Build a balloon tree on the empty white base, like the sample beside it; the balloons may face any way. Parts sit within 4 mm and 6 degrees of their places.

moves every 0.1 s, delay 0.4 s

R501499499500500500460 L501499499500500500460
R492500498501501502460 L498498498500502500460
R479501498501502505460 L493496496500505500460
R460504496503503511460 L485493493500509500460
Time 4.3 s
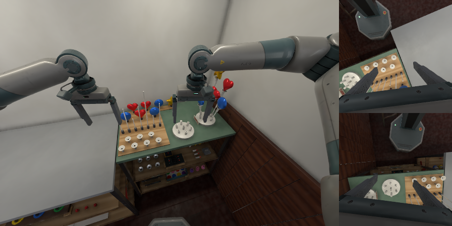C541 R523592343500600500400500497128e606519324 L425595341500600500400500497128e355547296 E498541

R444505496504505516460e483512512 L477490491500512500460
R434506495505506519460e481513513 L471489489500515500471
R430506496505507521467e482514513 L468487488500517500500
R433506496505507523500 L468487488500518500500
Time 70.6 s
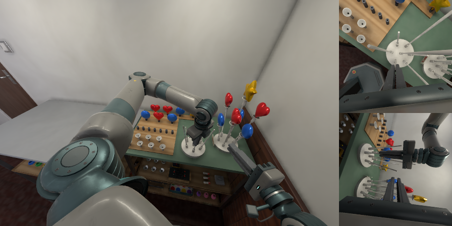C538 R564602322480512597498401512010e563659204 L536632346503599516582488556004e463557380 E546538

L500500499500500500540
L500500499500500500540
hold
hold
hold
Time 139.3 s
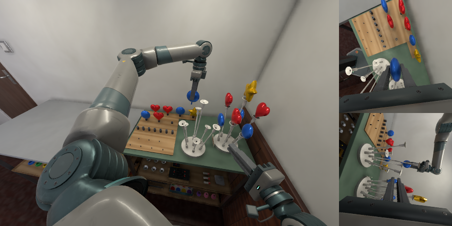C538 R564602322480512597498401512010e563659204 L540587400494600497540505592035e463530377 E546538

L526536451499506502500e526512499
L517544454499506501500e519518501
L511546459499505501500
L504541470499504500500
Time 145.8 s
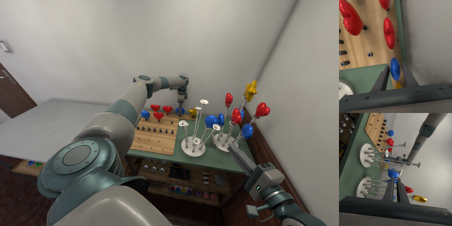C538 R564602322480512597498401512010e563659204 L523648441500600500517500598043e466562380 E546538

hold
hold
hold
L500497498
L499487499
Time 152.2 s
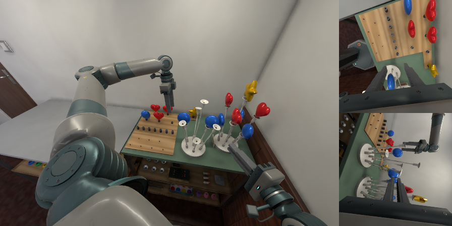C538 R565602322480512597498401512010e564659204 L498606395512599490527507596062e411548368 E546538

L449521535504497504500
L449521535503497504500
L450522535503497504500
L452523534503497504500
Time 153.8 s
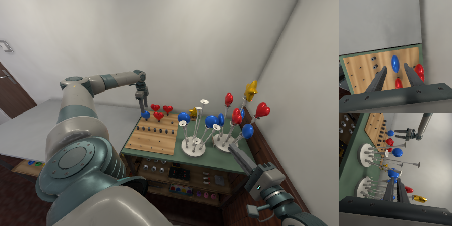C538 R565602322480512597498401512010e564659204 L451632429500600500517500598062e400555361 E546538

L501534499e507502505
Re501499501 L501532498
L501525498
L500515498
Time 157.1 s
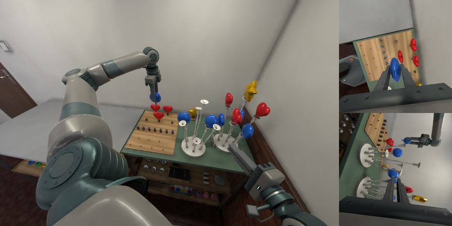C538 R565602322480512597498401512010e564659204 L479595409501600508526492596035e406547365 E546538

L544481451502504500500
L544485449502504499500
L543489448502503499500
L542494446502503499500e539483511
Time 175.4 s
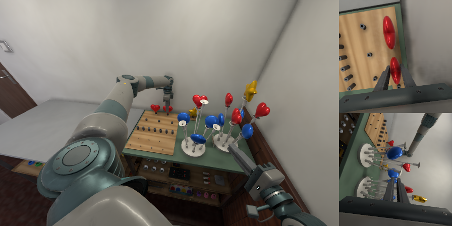C538 R564602322480512597498401512010e563659204 L496648446500600500518500598035e447560379 E546538

L518438478501492501500e493472497
L521437475502491501500e496472498
L522438472502491501500e500472499
L523439471502490501500e502473498
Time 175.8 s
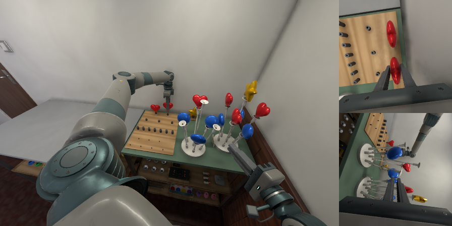C538 R564602322480512597498401512010e563659203 L498634444500600501515499599035e443554379 E546538

L525440469501490501500
L526441467502489501500
L527443465502488501500
L528444464502488502500
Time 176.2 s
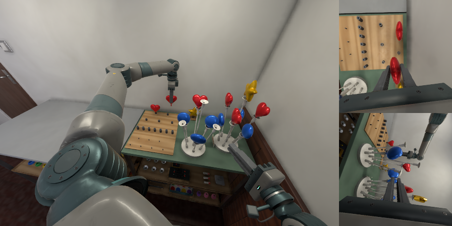C538 R564602322480512597498401512010e563659204 L505613435499600504504496600035e441544378 E546538

L529446462502488502500
L530448460502488502500e522473497
L530451458502487501500e522472496
L531454455502487501500
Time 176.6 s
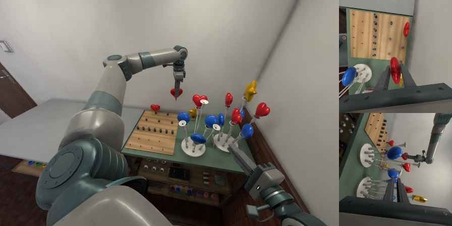C538 R564602322480512597498401512010e563659204 L514594424497600506490493599035e443536377 E546538

L532457453502487501500
L534460450503487501500e529468492
L534465448503487501500e531464489
L535470445503488501500e533463487
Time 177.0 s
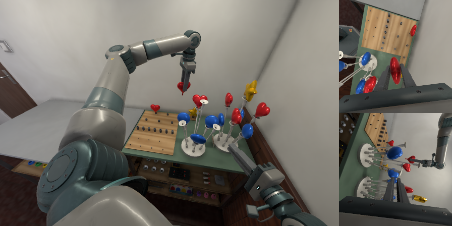C538 R564602322480512597498401512010e563659204 L524577411494599508475490596035e450526376 E546538

L535476442502488501500e534462484
L535484441502488501500e535466484
L534491439502488501500e537472485
L532500438502488501500e538481487
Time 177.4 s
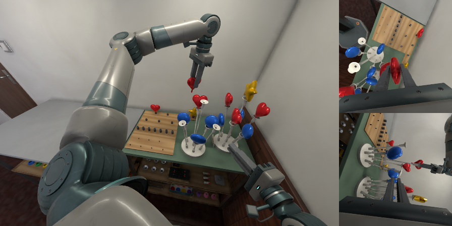C538 R564602322480512597498401512010e563659204 L536565394491599511461486591035e460515373 E546538

L531508438502489501500e539487488
L529518439501489501500e539492489
L526526440501490501500e539497490
L522535445501491500500e536502493
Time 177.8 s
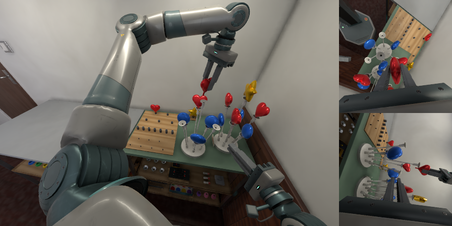C538 R564602322480512597498401512010e563659204 L548561374488598513449483584035e471505367 E546538

L516543452501492500500e532507495
L509544465501493500500
L503540479
L499528491500497500500
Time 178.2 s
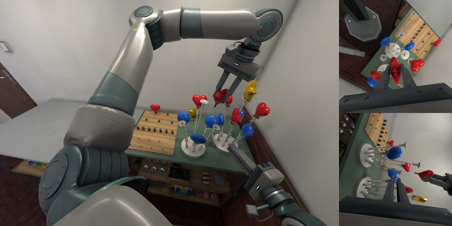C538 R564602322480512597498401512010e563659204 L557569354485598514439480577035e484502364 E546538

hold
hold
hold
hold
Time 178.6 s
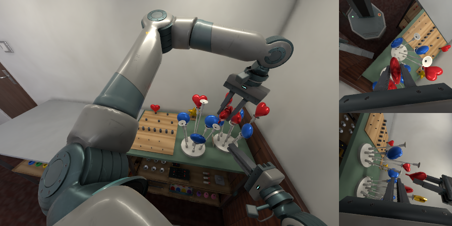C538 R564602322480512597498401512010e563659204 L559583345484598514435479573035e491506364 E546538

L499504500
L498510501
L497513501
L497511500
L497510500
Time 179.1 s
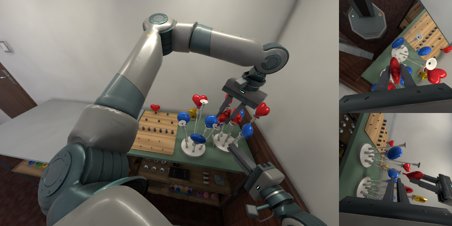C538 R564602322480512597498401512010e563659204 L559584345484598513434479572035e491506364 E546538

L497509501
L498507501
hold
hold
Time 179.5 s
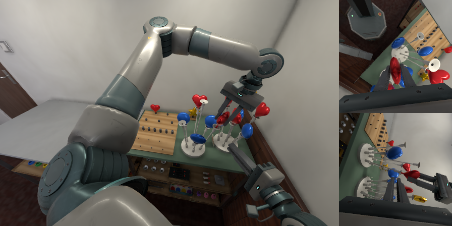C538 R564602322480512597498401512010e563659204 L558589345483598513434479572035e491509365 E546538

hold
hold
hold
L499500499
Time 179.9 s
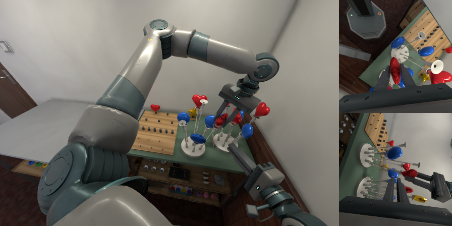C538 R564602322480512597498401512010e563659204 L558591346484598513434479572035e490510366 E546538

hold
hold
L499500499499500500527
hold
hold
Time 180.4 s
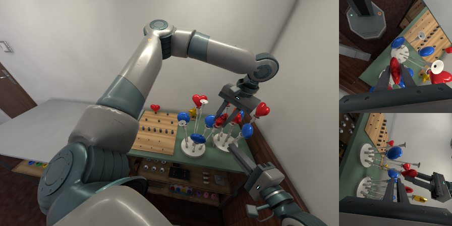C538 R564602322480512597498401512010e563659204 L558591346484598513434479572035e490510366 E546538

hold
L501492497
L502482496
L505469494
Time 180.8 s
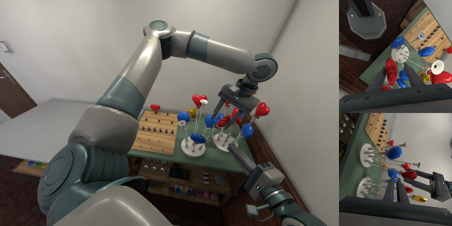C538 R564602322480512597498401512010e563659204 L557591346484598512434480572062e490510366 E546538

L507459493e505479488
L505456498501501500500
L502460508500502500500
L494467523500504500500
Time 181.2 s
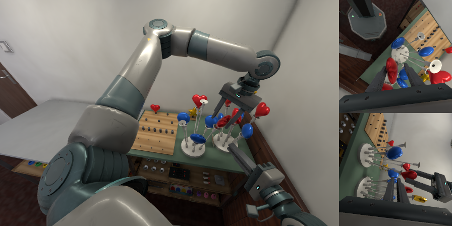C538 R564602322480512597498401512010e563659204 L558587345484598512434480573062e490508365 E546538

L486472539499505500500
L478477549499507500500
L471482555498508499500e462508513
L466488555498509499500e459511513
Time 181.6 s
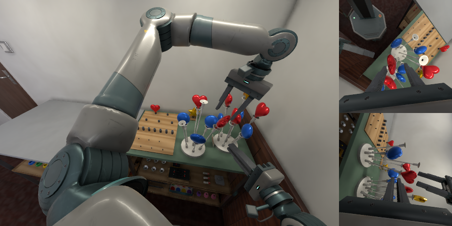C538 R564602322480512597498401512010e563659204 L559573348484598513436480574062e488503363 E546538

L463494555498510499500e458513513
L461499553499510499500
L460503552499511499500
L459507550499511499500
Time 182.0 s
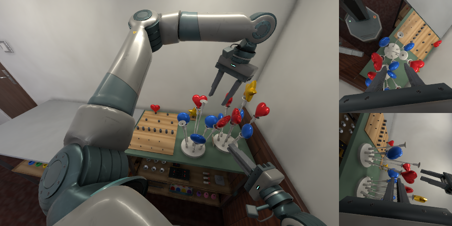C538 R564602322480512597498401512010e563659204 L551567365486598511442483580062e476505367 E546538

L458510549498511499500e461521508
L457513547498512499500
L457516545498512499500
L457519544498512499500
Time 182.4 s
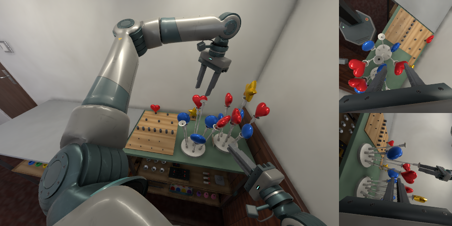C538 R564602322480512597498401512010e563659204 L538568384489599511453485587062e461511371 E546538

L456522542498512499500e466523503
L456525542498512499500e468522502
L456527540499513499500
L457529539499512499500
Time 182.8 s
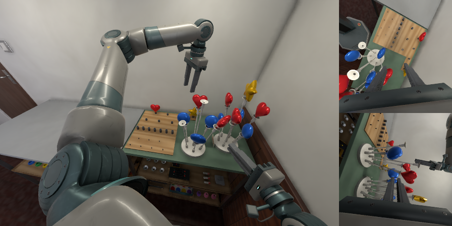C538 R564602322480512597498401512010e563659204 L523573400492599509465489593062e447519373 E546538

L458531537499512499500
L459533536498512499500
L459535536498512499500
L459537535498512499500e485518499
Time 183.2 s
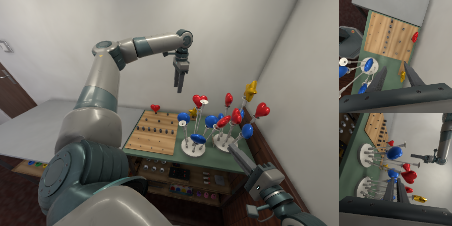C538 R564602322480512597498401512010e563659204 L508583415495600507479492598062e436527374 E546538

L460539534498511499500
L461540533499511499500
L462542532499510499500
L463544531499510499500
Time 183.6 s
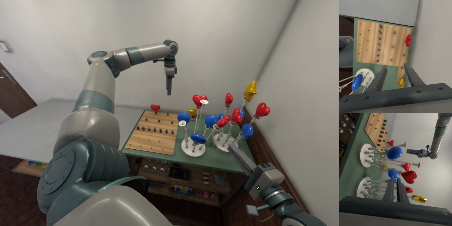C538 R564602322480512597498401512010e563659204 L495595428497600504493496600062e429535373 E546538

L464545530499509499500
L467546528499509499500
L470547525499508500500
L477543520500506500500e514515505
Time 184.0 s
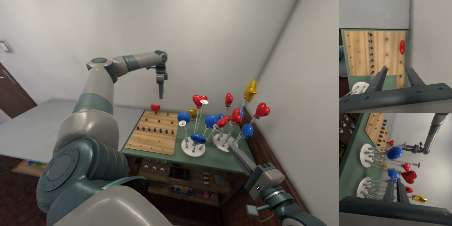C538 R565602322480512597498401512010e564659204 L481610439499600502506498600062e426542374 E546538

L485536513500504500500
L492524507
L497512502
hold
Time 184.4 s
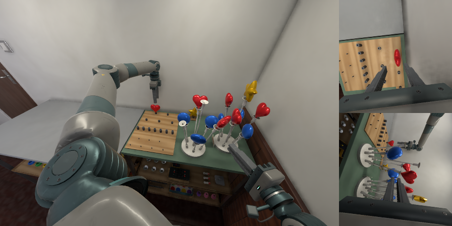C538 R565602322480512597498401512010e564659203 L471626449500600499516501599062e429548375 E546538

L500499498
hold
hold
L500508498501500500481
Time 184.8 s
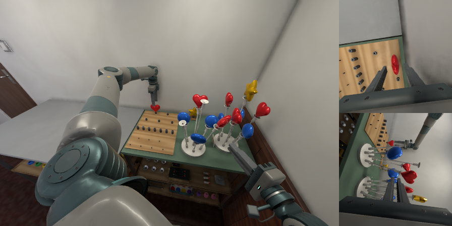C538 R565602322480512597498401512010e564659204 L469632451500600499517501599062e431550376 E546538

L500517498
L500529498
L500533499500500500500
L500531499
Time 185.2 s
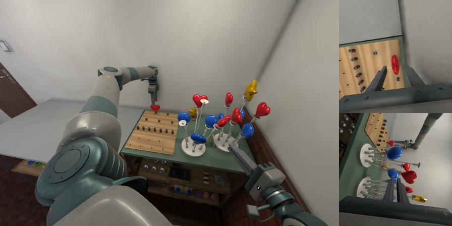C538 R565602322480512597498401512010e564659204 L469633451500600500517500599045e431550376 E546538

L500524499
L499514498
L500505498
hold
